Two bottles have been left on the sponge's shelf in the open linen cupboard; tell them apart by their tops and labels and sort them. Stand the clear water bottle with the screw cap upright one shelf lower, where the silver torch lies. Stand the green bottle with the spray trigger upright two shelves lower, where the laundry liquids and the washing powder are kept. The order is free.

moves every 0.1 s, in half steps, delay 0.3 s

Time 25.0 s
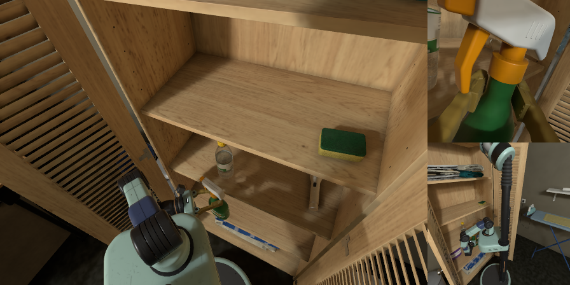C552 R488699343598500520520500402028e430649331

R500532498e498532502
R500536498e498536502
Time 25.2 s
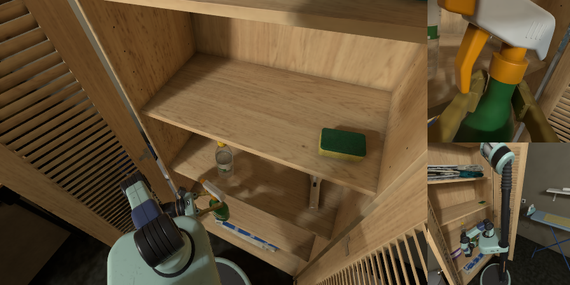C552 R488704343598500520520500402028e431654331

R500542500e500542500
R500540500e500542500
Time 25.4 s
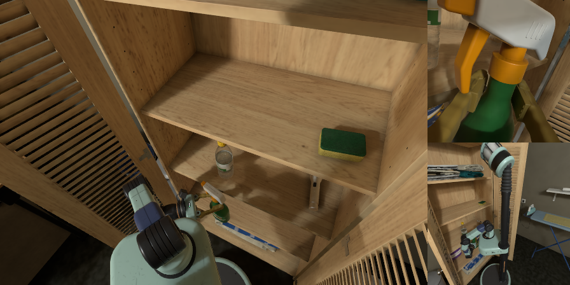C552 R488708343598500520520500402028e430657331

R500538500e500538500
R500538500e498536500
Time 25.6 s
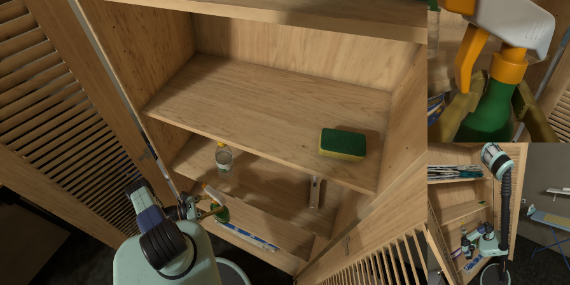C552 R488712343598500520520500402028e430662331

R500536500e498536502
R500540500e498540502
